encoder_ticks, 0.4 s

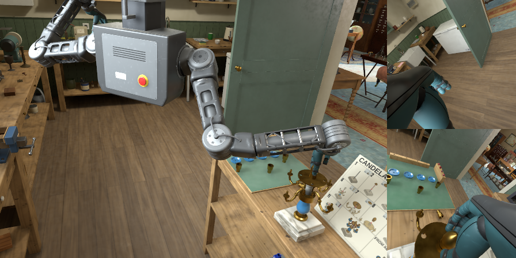R joints -49 25 91 90 87 -94 -67, 18 -726 283, 0 0 -100, 100 5 0, 30, tips 15 24 124, 24 70 125, 6 70 126, -10 40 65. L joints -35 69 84 123 90 -102 13, 325 501 572, 0 0 -100, -100 0 0, 96, tips 15 12 123, 21 -106 124, 4 -106 125, -13 -107 122. Torso joints 563. Base. Camera -964 -666 861, 81 36 -46, 43 -90 6
1488,2335,3085,3070,3041,977,1283,30,15,24,124,24,70,125,6,70,126,-10,40,65,1646,2832,3001,3453,3077,886,2193,96,15,12,123,21,-106,124,4,-106,125,-13,-107,122,563,0,0,2048

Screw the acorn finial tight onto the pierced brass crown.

1434,2474,3025,2903,3126,804,912,30,15,24,124,24,69,125,7,69,125,-10,40,65,1646,2831,3001,3453,3076,887,2192,96,15,12,123,21,-106,124,4,-106,125,-13,-107,122,563,0,0,2048
